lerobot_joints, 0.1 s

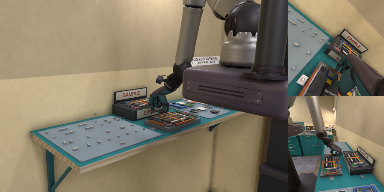R joints 28 56 3 113 -30 -26 5, 497 -136 39, 0 0 -100, 100 -2 0, 0, tips 18 35 106, 19 58 108, 7 43 74, -10 40 66, -22 39 60. Torso joints 826. Base. Camera -255 677 355, 70 -68 -21, -69 -72 3
{"j1.pos": 27.6, "j2.pos": 56.5, "j3.pos": 3.0, "j4.pos": 113.0, "j5.pos": -29.6, "j6.pos": -26.4, "j7.pos": 5.1, "grip.pos": 0, "thumb_x.pos": 17.9, "thumb_y.pos": 35.4, "thumb_z.pos": 106.1, "index_x.pos": 18.6, "index_y.pos": 58.3, "index_z.pos": 108.1, "middle_x.pos": 6.6, "middle_y.pos": 43.3, "middle_z.pos": 74.4, "ring_x.pos": -9.7, "ring_y.pos": 40.3, "ring_z.pos": 66.2, "little_x.pos": -21.7, "little_y.pos": 38.9, "little_z.pos": 59.7, "t1.pos": 826.4, "forward.pos": 0.0, "left.pos": 0.0, "turn_left.pos": 0.0}

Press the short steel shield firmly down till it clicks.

{"j1.pos": 30.5, "j2.pos": 54.4, "j3.pos": 3.7, "j4.pos": 114.6, "j5.pos": -32.6, "j6.pos": -25.8, "j7.pos": 5.7, "grip.pos": 17, "thumb_x.pos": 16.9, "thumb_y.pos": 21.4, "thumb_z.pos": 106.1, "index_x.pos": 16.6, "index_y.pos": 74.3, "index_z.pos": 108.1, "middle_x.pos": 6.6, "middle_y.pos": 43.2, "middle_z.pos": 73.7, "ring_x.pos": -9.7, "ring_y.pos": 40.4, "ring_z.pos": 66.3, "little_x.pos": -21.5, "little_y.pos": 38.9, "little_z.pos": 59.7, "t1.pos": 826.5, "forward.pos": 0.0, "left.pos": 0.1, "turn_left.pos": 0.0}
